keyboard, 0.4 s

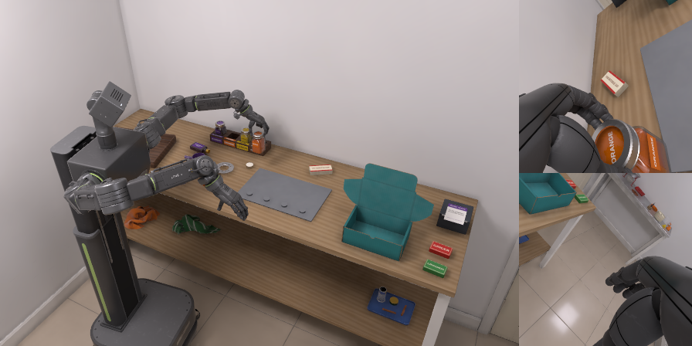R -115 1036 1200, 0 100 0, 94 0 -34, 81, tips 13 -10 103, 18 89 104, 3 90 105, -11 90 102, -24 88 86. L -30 1138 1880, 0 100 0, -100 1 8, 47, tips 12 -8 105, 20 -67 105, 5 -68 105, -9 -36 47, -18 -35 43. Base. Camera 1348, -1 59 81, 100 2 0

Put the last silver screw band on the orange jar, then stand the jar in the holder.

L> a42 r28 w78 x15
